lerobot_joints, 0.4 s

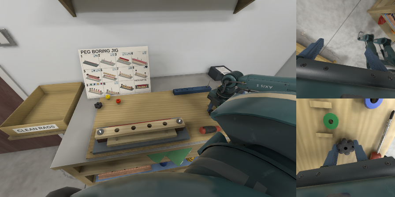R joints 83 114 -104 107 -94 70 -86, 220 -571 35, 0 0 -100, -99 17 0, 40. L joints 47 113 -32 108 111 -101 4, 271 514 289, 0 0 -100, 0 -100 0, 110. Torso joints 426. Base. Head -36 42. Camera 97 -49 501, 60 -44 -67, -59 -81 0
{"right_j1.pos": 83.2, "right_j2.pos": 113.8, "right_j3.pos": -104.3, "right_j4.pos": 107.4, "right_j5.pos": -93.7, "right_j6.pos": 69.6, "right_j7.pos": -86.5, "right_grip.pos": 36, "left_j1.pos": 47.3, "left_j2.pos": 113.5, "left_j3.pos": -32.0, "left_j4.pos": 107.6, "left_j5.pos": 110.7, "left_j6.pos": -101.5, "left_j7.pos": 4.4, "left_grip.pos": 100, "t1.pos": 425.8, "forward.pos": 0.0, "left.pos": 0.0, "turn_left.pos": 0.0, "pan.pos": -35.9, "tilt.pos": 41.9}

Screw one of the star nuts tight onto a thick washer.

{"right_j1.pos": 85.3, "right_j2.pos": 115.1, "right_j3.pos": -98.5, "right_j4.pos": 117.6, "right_j5.pos": -94.3, "right_j6.pos": 77.8, "right_j7.pos": -100.1, "right_grip.pos": 27, "left_j1.pos": 47.3, "left_j2.pos": 113.4, "left_j3.pos": -32.1, "left_j4.pos": 107.6, "left_j5.pos": 110.6, "left_j6.pos": -101.4, "left_j7.pos": 4.5, "left_grip.pos": 100, "t1.pos": 426.2, "forward.pos": -0.2, "left.pos": -0.1, "turn_left.pos": 0.0, "pan.pos": -35.8, "tilt.pos": 41.9}
